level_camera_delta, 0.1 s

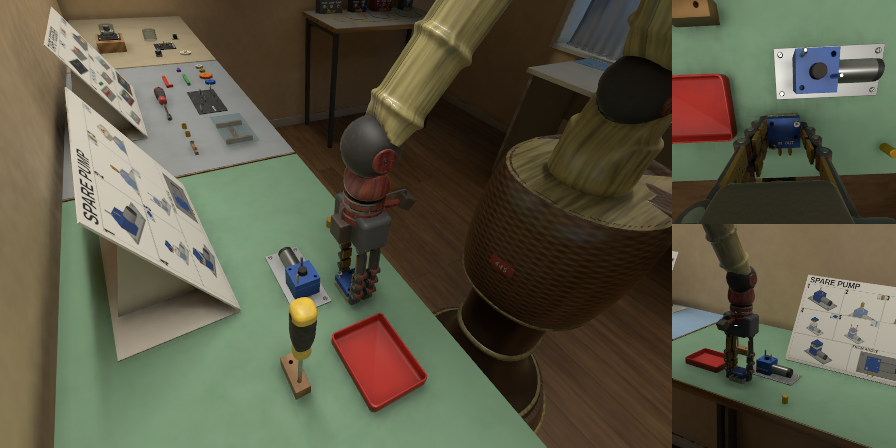R 63 508 426, 0 100 1, -48 0 88, 48. Camera 533, 4 66 75, 100 -6 0

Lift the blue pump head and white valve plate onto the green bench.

R500500500500500500510
